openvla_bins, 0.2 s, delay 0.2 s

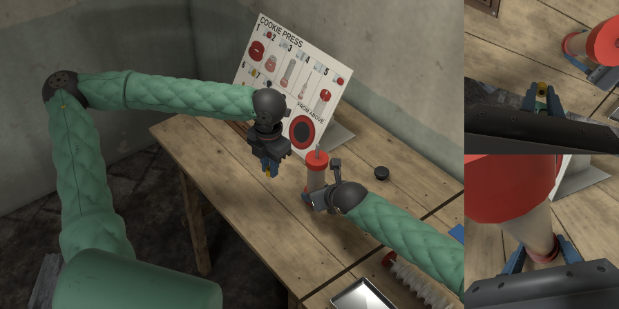R 230 104 1441, -24 -2 97, 93 -30 22, 60. L 98 39 1365, 8 72 69, 68 47 -56, 20. Base. Camera 1117, -7 -72 -69

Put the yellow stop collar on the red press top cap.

128 128 128 128 128 128 117 149 107 111 126 108 109 0 128 128 128
